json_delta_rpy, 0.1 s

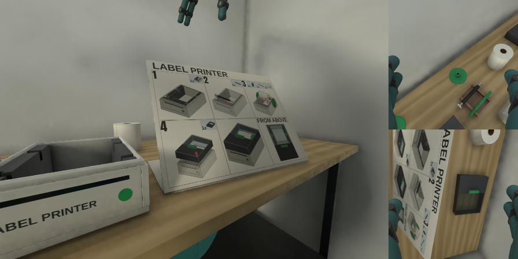R 603 35 386, 22 23 -95, 65 69 32, 126, tips 0 -75 146, 12 74 147, -12 74 147. L 475 532 350, 82 -2 -57, -7 -100 -6, 126, tips 0 75 145, 12 -74 147, -12 -74 147. Base. Head 6 7. Camera 184 10 144, 99 10 -12, 10 -100 0

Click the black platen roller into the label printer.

{"base": {"forward": -1.4, "left": 8.9, "turn_left": -1.0}}
